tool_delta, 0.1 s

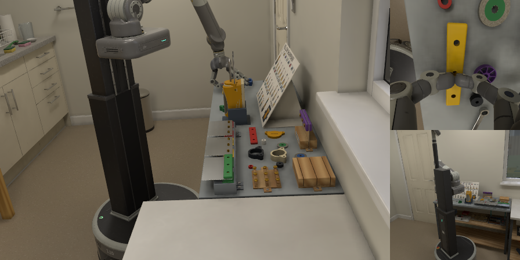R 100 670 2122, 10 99 -1, 99 -10 -8, 0, tips 0 -12 158, 30 123 158, 0 9 160, -30 121 161. Base. Camera 1457, -4 39 92, 100 10 0

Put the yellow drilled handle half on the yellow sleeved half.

R499499507500500500500t500500499i500498501m500499500r500503497
